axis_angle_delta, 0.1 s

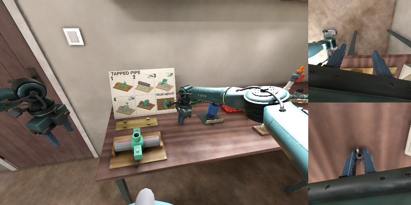R 598 -201 12, 0 -1 -100, 98 19 0, 17. L 426 340 137, -1 0 -100, 99 -15 0, 60. Base. Camera 117 -6 503, 82 -5 -58, -6 -100 0

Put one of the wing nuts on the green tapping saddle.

right position: 0.0 0.0 0.6; gripper: 0.0
base: 0.0 0.0 0.0
